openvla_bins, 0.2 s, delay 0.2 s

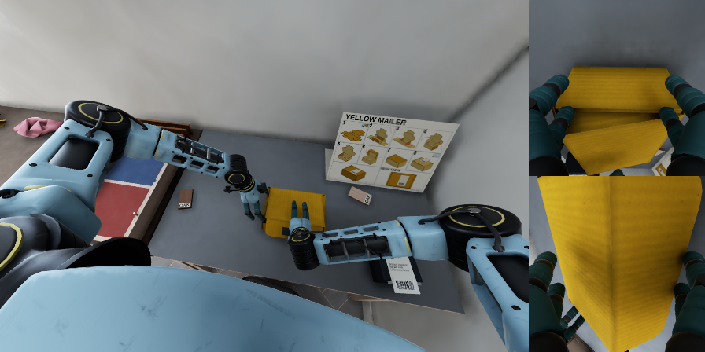R 115 165 675, 8 -6 99, -12 99 7, 112, tips 18 -66 131, 19 71 129, -19 71 129, -19 -66 131. L -19 105 719, 29 56 78, 15 -83 54, 93, tips 19 55 131, 19 -54 131, -19 -54 131, -19 55 131. Base. Camera 1550, 0 -55 -84

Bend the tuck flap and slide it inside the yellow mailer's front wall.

129 117 127 111 126 129 231 128 128 128 128 127 128 128 127 128 128 128 128 128 128 128 128 128 128 212 128 128 128 128 128 128 128 128 128 128 127 129 128 128 128
